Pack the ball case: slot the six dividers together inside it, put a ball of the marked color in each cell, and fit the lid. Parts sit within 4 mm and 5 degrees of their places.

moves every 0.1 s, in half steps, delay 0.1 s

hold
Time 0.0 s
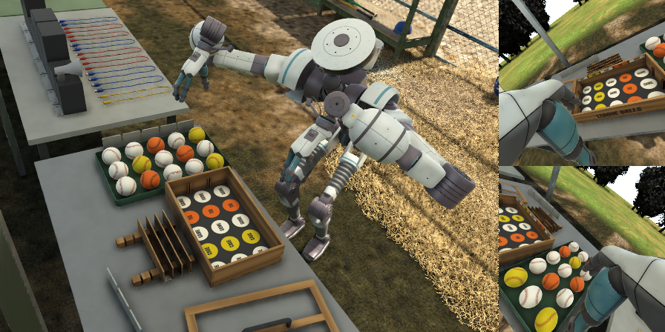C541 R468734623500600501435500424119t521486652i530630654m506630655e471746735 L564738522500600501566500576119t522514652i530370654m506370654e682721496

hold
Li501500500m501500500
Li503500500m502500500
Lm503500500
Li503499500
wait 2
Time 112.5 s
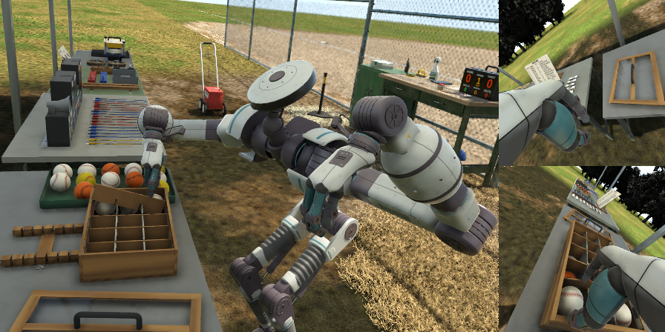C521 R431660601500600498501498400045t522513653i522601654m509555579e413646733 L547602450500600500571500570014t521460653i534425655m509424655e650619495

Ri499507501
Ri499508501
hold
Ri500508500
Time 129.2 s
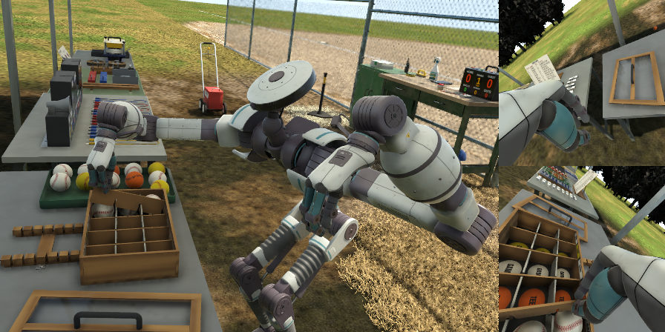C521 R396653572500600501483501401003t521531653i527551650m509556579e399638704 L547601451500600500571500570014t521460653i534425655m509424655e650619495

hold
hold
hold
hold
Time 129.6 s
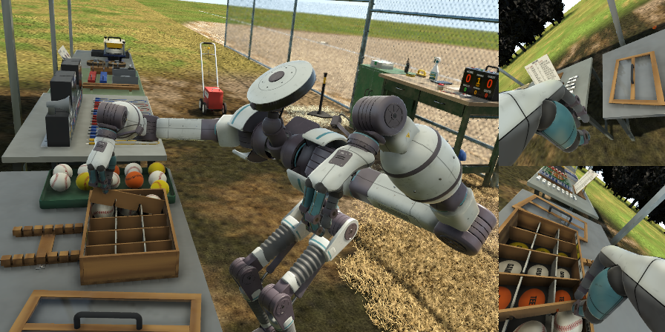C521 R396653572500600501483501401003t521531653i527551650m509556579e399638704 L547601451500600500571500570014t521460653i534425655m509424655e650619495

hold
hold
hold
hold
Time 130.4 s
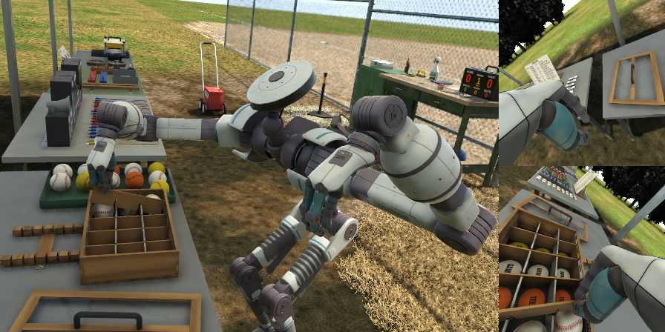C521 R396653572500600501483501401003t521531653i527551650m509556579e399638704 L547601451500600500571500570014t521460653i534425655m509424655e650619495

hold
hold
hold
hold
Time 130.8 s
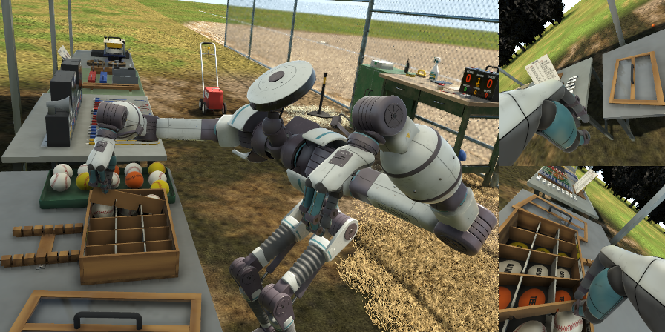C521 R396653572500600501483501401003t521531653i527551650m509556579e399638704 L547602451500600500571500570014t521460653i534425655m509424655e650619495

hold
hold
hold
hold
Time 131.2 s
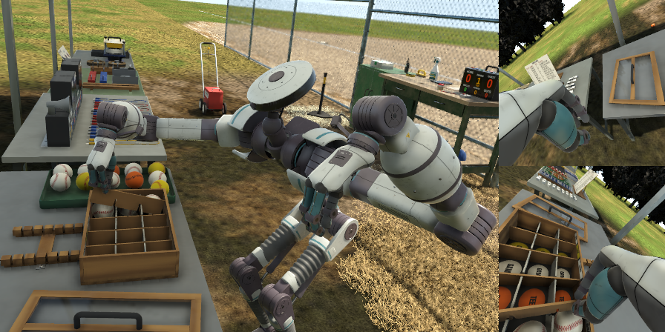C521 R396653572500600501483501401003t521531653i527551650m509556579e399638704 L547601451500600500571500570014t521460653i534425655m509424655e650619495

hold
hold
hold
hold
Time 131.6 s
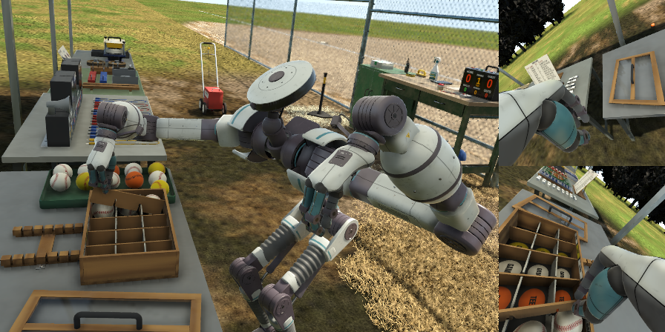C521 R396653572500600501483501401003t521531653i527551650m509556579e399638704 L547602451500600500571500570014t521460653i534425655m509424655e650619495

hold
hold
hold
hold
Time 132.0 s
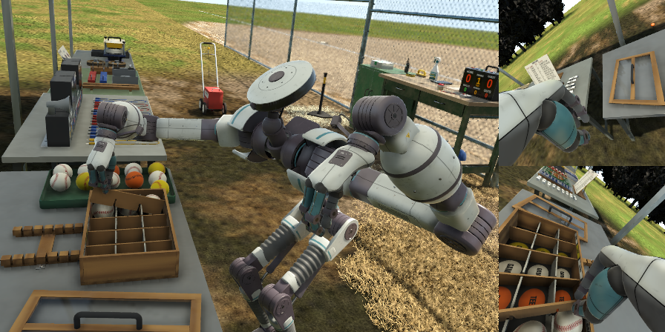C521 R396653572500600501483501401003t521531653i527551650m509556579e399638704 L547601451500600500571500570014t521460653i534425655m509424655e650619495

hold
hold
hold
hold
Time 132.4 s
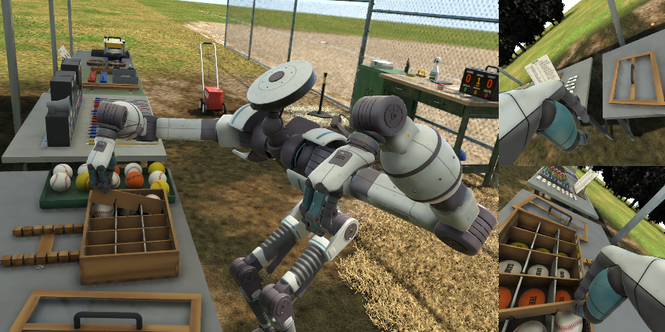C521 R396653572500600501483501401003t521531653i527551650m509556579e399638704 L547602451500600500571500570014t521460653i534425655m509424655e650619495

hold
R500500498500500500500
hold
hold
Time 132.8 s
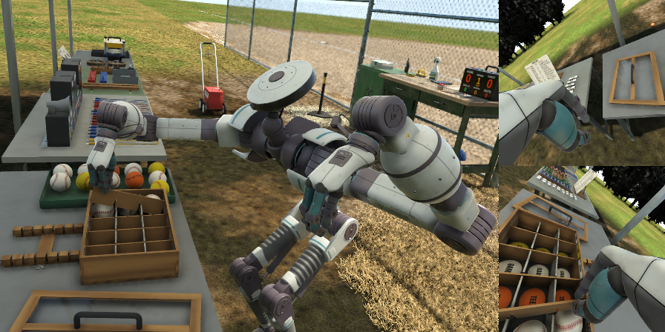C521 R396653572500600501483501401002t521532653i527552651m509556579e399637705 L547602451500600500571500570014t521460653i534425655m509424655e650619495

hold
Rt501510498
Rt500504499i500499500
Rt500499500i500501500
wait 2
Rt501501500i499504502
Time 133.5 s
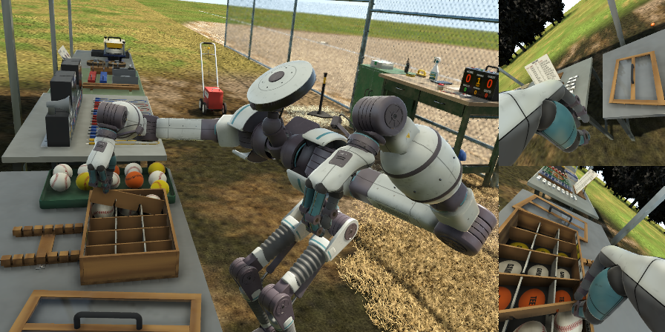C521 R396653572500600501483501401004t521528653i528549649m509556579e399637704 L547602450500600500571500570014t521460653i534425655m509424655e650619495

Rt501500500i499506503
Rt501497500i498514503m500499502
Rt501495499i497520503m500499507
Rt501492499i497523503
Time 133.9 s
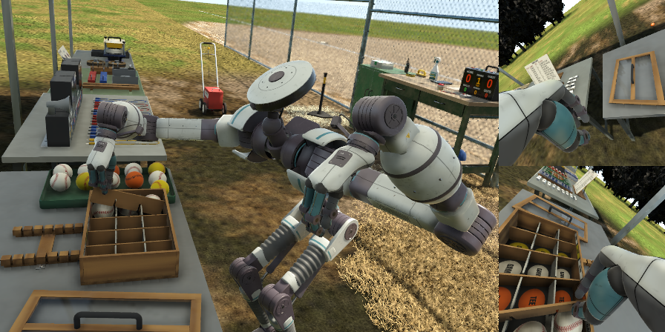C521 R396653572500600501483501401012t521525653i526561652m509555581e399638704 L547602450500600500571500570014t521460653i534425655m509424655e650619495

Rt501491500i497522502m500500507
Rt500491500i497520501
Rt500491500i498518500
Rt499491500i498516500m500500503
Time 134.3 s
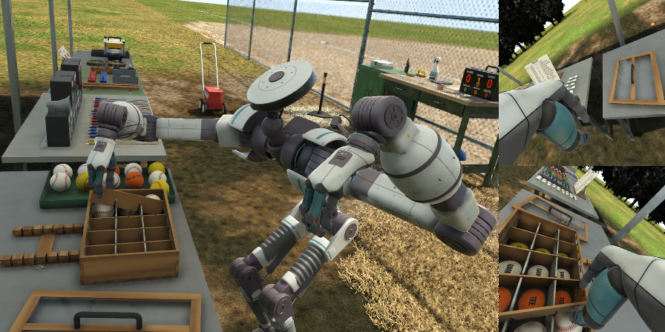C521 R396653572500600501483501401036t522515653i522588655m509555588e399638704 L547602450500600500571500570014t521460653i534425655m509424655e650619495

Rt500494500
Rt500498500m500499504
Rt500499500i500502500
R500484500t500496500i500505500
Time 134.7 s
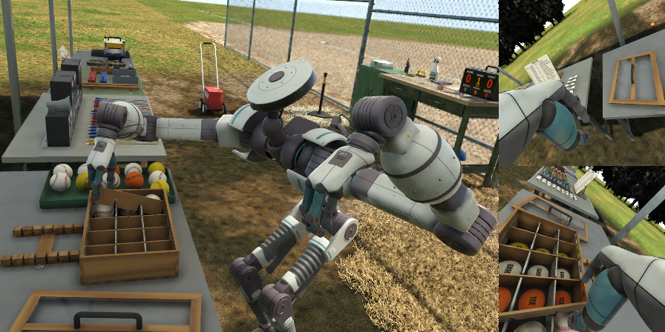C521 R396653572500600501483501401046t521510653i521598655m509554592e399638704 L547602450500600500571500570014t521460653i534425655m509424655e650619495

R499462496t500493500i500508500m500500501
R501444496t500495500
R500438498t500498500
R498438510t500501500
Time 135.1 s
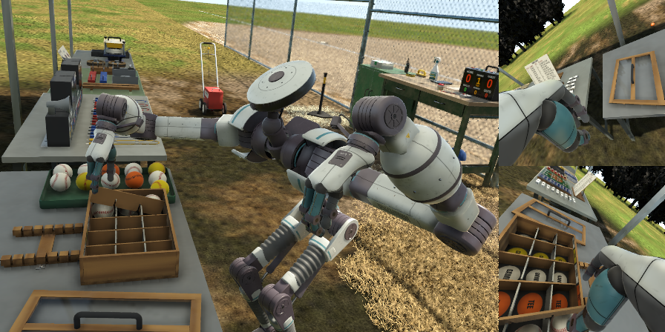C521 R396642571500600501483501401055t521504653i521606655m509554593e398633701 L547602450500600500571500570014t521460653i534425655m509424655e650619495

R496442522t500502500
R493452544498508500500t500503500
R487464565498518500500t500503500
R482472586500522500500t500503500
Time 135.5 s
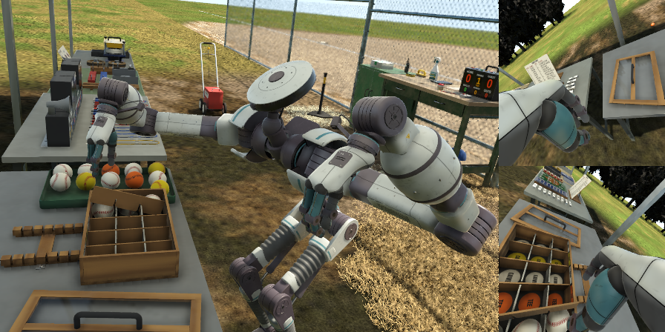C521 R394632580500600500477500403053t521507653i521606655m509554593e399629708 L547602450500600500571500570014t521460653i534425655m509424655e650619495

R481474596500522500500t500503500e528480586
R482474601500522500500e534474591
R483474599500522498500
R483472599500522498500
